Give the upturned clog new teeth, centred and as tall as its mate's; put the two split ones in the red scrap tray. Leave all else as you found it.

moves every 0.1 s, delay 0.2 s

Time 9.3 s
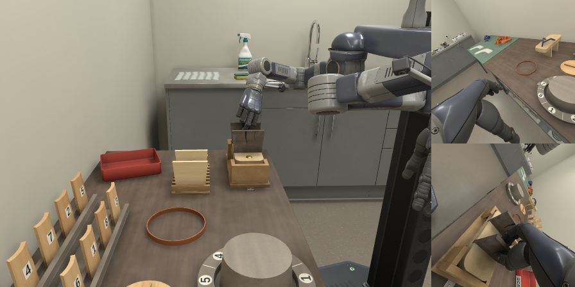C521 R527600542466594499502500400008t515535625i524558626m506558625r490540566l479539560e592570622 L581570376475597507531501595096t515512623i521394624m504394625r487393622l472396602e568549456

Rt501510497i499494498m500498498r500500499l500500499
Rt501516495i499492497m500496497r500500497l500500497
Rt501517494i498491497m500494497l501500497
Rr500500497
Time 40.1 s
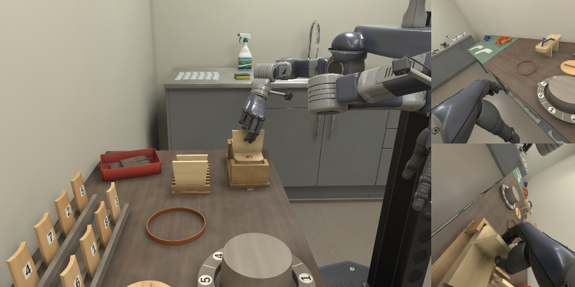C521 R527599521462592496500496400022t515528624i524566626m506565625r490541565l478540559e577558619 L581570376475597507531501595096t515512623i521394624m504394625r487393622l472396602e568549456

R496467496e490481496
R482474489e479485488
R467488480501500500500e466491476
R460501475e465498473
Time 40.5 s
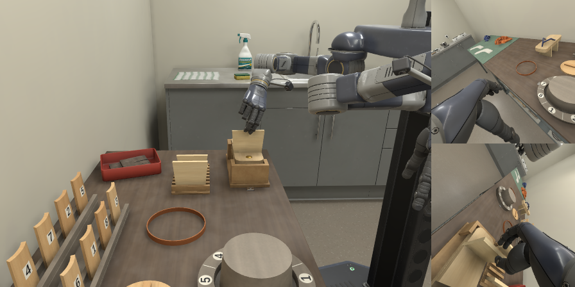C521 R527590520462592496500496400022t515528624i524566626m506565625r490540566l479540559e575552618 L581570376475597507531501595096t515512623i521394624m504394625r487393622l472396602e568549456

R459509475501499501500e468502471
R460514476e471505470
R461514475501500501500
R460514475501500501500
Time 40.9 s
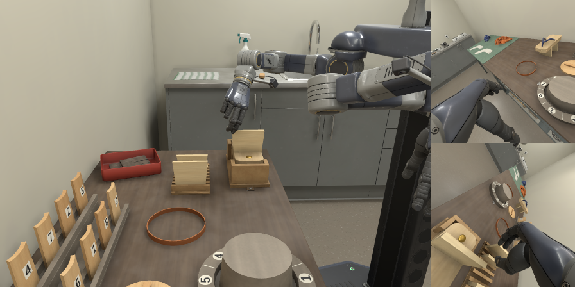C521 R508589509462592497501497400022t515528624i524566626m506565625r490540566l479540559e557551603 L581570376475597507531501595096t515512623i521394624m504394625r487393622l472396602e568549456

R460514476501499501500
R463513478e479506463
R468512480501500501500
R478508487
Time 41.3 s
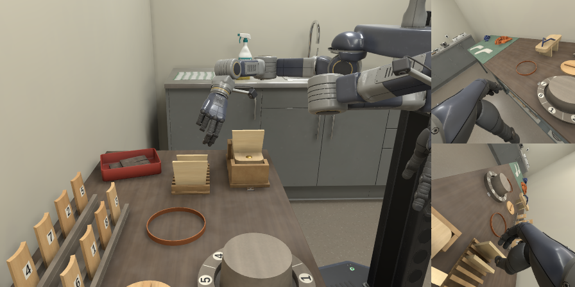C521 R492595499462592498502499400022t515528624i523566626m506565625r490540566l479540559e549554591 L581570376475597507531501595096t515512623i521394624m504394625r487393622l472396602e568549456

R488504492
R494501497
hold
hold
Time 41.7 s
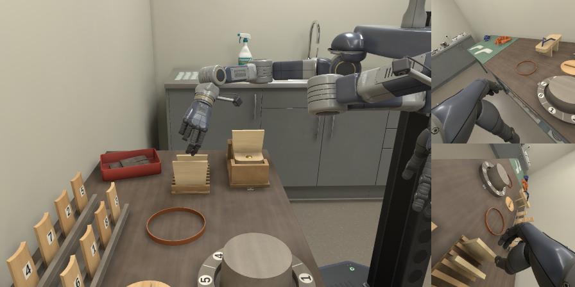C521 R481599492461592499502500400022t515528624i523566626m506565625r490540566l479540559e544555581 L581570376475597507531501595096t515512623i521394624m504394625r487393622l472396602e568549456

hold
R501505500t500503500i500498500m500499500
R500511500t501508498i500496499m500497499r500500498l500500499
R499518499t500503500i500498500m500499500r499500500l500499500
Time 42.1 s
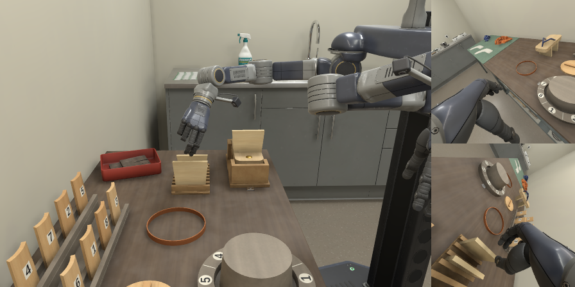C521 R480600492461592499502500400022t515529624i523565626m506565625r490540566l479540559e544556580 L581570376475597507531501595096t515512623i521394624m504394625r487393622l472396602e568549456

R499523499t500499500e500510496
R500525500r500500501
R501523500i500501500
R502519500
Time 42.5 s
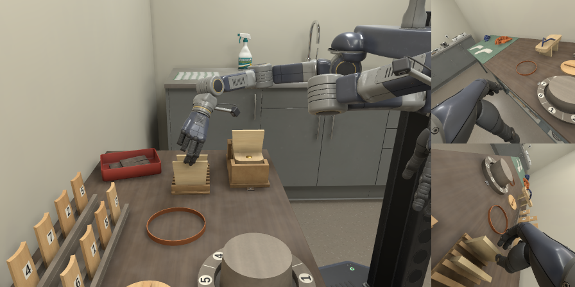C521 R480608492461592499502500400017t515531624i524563625m506564625r490540566l479539559e544559579 L581570376475597507531501595096t515512623i521394624m504394625r487393622l472396602e568549456

R501512501
R501505501
hold
R501499500
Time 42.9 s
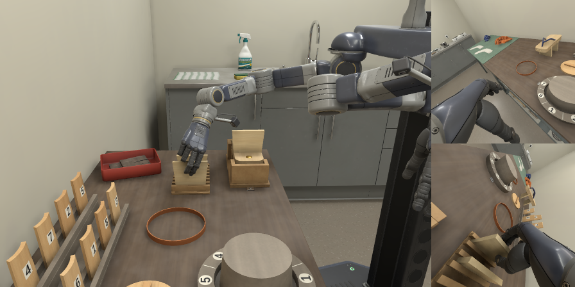C521 R480615492461592499502500400019t515530624i524564625m506564625r490540566l479539559e545564579 L581570376475597507531501595096t515512623i521394624m504394625r487393622l472396602e568549456

Rt500504500i500495500m500495500
hold
Rt500504500i500495500m500495500
Rt500503500i500494500m500495500
Rt500503500i500495500m500495500
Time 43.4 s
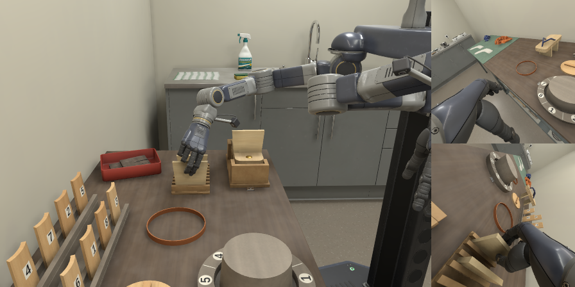C521 R480615492461592499502500400011t515534624i524560626m506560625r490540566l479539559e545564579 L581570376475597507531501595096t515512623i521394624m504394625r487393622l472396602e568549456

Rt500499500i500494500m500495500
Rt500504499i500498499m500499499
Rt501511497i499497498m500498498r500500498l500501498
Rt502517494i498496497m500496497r500500497l501500497
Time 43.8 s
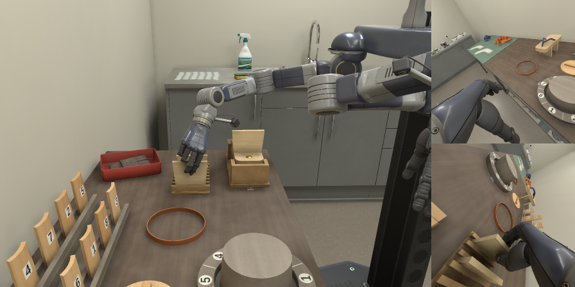C521 R480615492461592499502500400008t515533625i524555626m506555626r490540566l479539559e545564579 L581570376475597507531501595096t515512623i521394624m504394625r487393622l472396602e568549456

Ri498494497r500500497l501500497
R501496500t501514495i499492497m499493497r500500497l501501497
R501489500t501512496i499491497r500500497l501500497
R501477500r500500497l500500498
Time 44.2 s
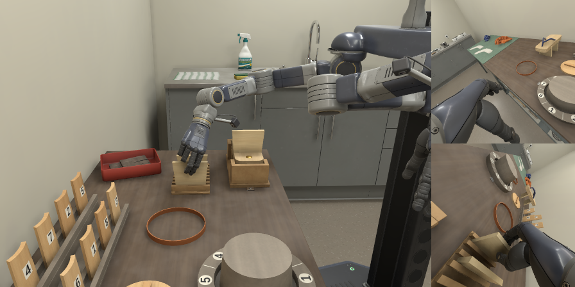C521 R480615492461592499502500400005t515536624i524557625m507557625r490540562l479539556e545564579 L581570376475597507531501595096t515512623i521394624m504394625r487393622l472396602e568549456

R501464501t501513496r500500497l500500498e496479500
R504456505e499477506
R508454514498500500500i498493498r500501497l500501498e505481517
R513463528494500500500e513493531
